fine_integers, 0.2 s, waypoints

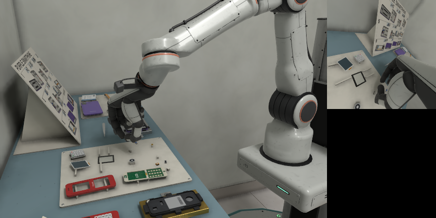R 594 -134 34, -1 0 -100, 27 -96 0, 0, tips 25 52 155, 26 82 157, 9 62 105, -14 57 94, -30 55 85. Base. Camera 829 577 394, -43 -84 -34, -89 45 -1
59400,-13372,3440,31084,4327,-99,0,2468,5164,15462,2607,8227,15672,911,6175,10527,-1388,5700,9395,-3042,5546,8472,0,0,0

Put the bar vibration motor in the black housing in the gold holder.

58901,-14047,3666,30683,6901,-30,0,2468,5264,15362,2607,8027,15572,811,6175,10527,-1388,5700,9294,-2942,5546,8471,1,-4,1
